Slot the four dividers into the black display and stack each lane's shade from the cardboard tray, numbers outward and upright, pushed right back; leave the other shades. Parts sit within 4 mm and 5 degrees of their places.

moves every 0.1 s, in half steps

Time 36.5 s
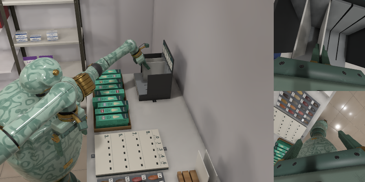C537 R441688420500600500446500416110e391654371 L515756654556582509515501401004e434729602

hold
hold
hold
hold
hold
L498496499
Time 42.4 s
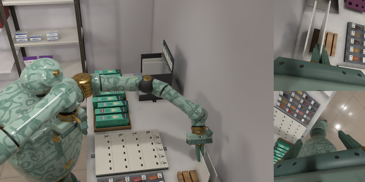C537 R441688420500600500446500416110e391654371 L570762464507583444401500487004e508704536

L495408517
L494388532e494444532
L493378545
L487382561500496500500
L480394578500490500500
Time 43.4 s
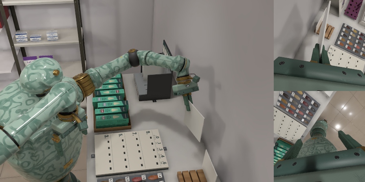C537 R441688420500600500446500416110e391654371 L558719506524582449409501459004e490691578

L449488637499464502500
L448488639500464500500
L448490639501462503500
L450490639501462503500e425564544
L450488639500462500500e435562530
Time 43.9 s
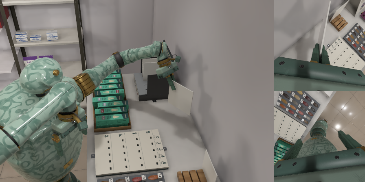C537 R441688420500600500446500416110e391654371 L543716544541582460429501429004e468708597

L448488639500462500500
L447490640501460503500
L447490640501462503500e440528517
L449488641502462501500e446522513
L450488639500460500500e449518510
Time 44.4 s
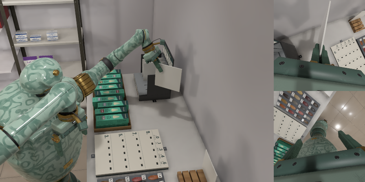C537 R441688420500600500446500416110e391654371 L529713582552582478460501409004e451719602

L447488640500460500500e451510509
L444488643502460501500e456502509
L445488642502460501500e467496507
L449490637500462500500e474494505
L451494631500464500500e474490505
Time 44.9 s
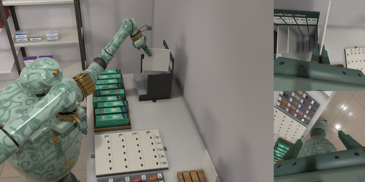C537 R441688420500600500446500416110e391654371 L514710621557582498496500400004e440719604

L459506611503470499500e481496504
L469526585503476499500e488516498
L485556554503484499500e500544489
L498582533503490499500
L504600517501496498500
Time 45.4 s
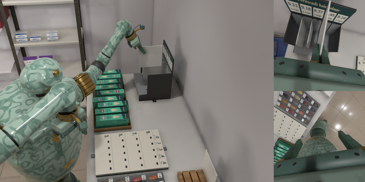C537 R441688420500600500446500416110e391654371 L508721641556582510515502401004e438727602

L508606507e497576469
L509602505501500498500e506574464
L509592504501500496500e502562467
L506570500e489540479
L502546501e481516493
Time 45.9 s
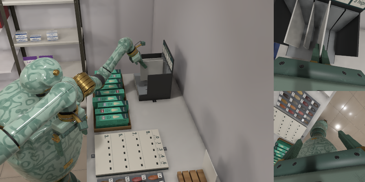C537 R441688420500600500446500416110e391654371 L510748642558581510515502401004e437744594

L500520500e486504499
hold
hold
L507502498
L516508498
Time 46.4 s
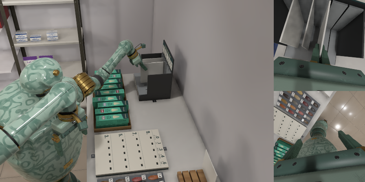C537 R441688420500600500446500416110e391654371 L511751642558581510515502401004e436744594

L519508496498498499500
L519506496e501494503
L514502497e495490507
L507500498e495490507
L503498499
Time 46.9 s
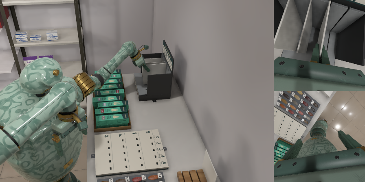C537 R441688420500600500446500416110e391654371 L515753641558581510516501401004e436743595

L503498497
L504498495
L502498494
L503498493
hold
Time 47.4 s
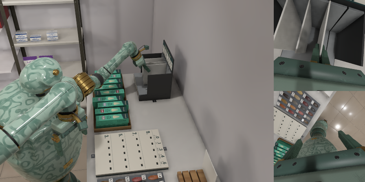C537 R441688420500600500446500416110e392654371 L515753641557581510516501401004e435742595

L506500500
L509504504499502502500
L507506503
L504506501499500502500
L502506501
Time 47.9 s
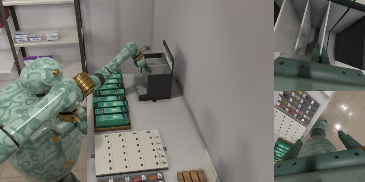C537 R441688420500600500446500416110e391654371 L518754641556582510516501401004e437742595

L502504501
L501502503
L500504506
L498504510
L498504510
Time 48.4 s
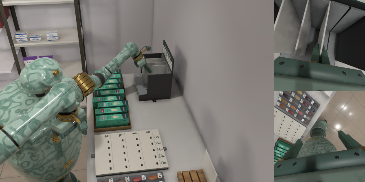C537 R441688420500600500446500416110e391654371 L518755641556582509515501401004e437742595

L500502504
L501504498
L501508498
L500508500500500500500
L499506502
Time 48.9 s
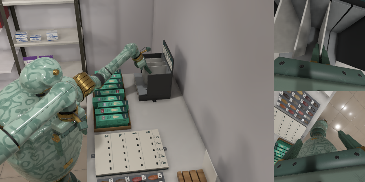C537 R441688420500600500446500416110e392654371 L518756641556582509515501401004e437742595

hold
hold
L499504502500498500516
hold
L500500500500500500500
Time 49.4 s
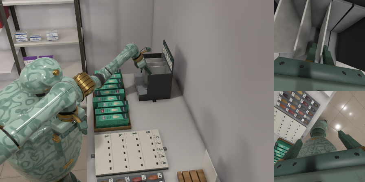C537 R441688420500600500446500416110e392654371 L518757641556582510516501401020e437742595

hold
L498496499
L490486498
L477470498e490496505
L462446494e479488509
